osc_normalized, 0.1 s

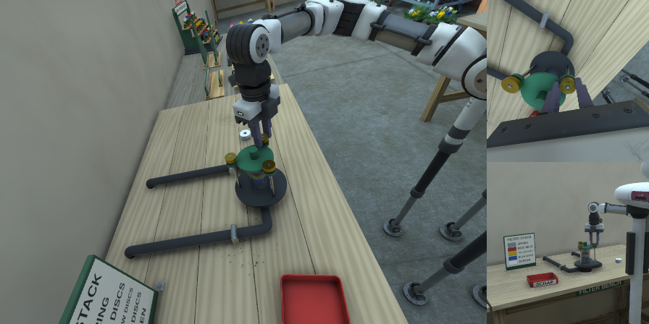R 750 93 177, 0 0 -100, -55 -83 0, 28. Base. Camera 673 526 534, 23 -68 -70, -97 -14 -19

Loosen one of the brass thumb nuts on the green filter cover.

[0.000, 0.000, 0.000, -0.002, -0.002, 0.320, 1.00, 0.000, 0.000, 0.000]
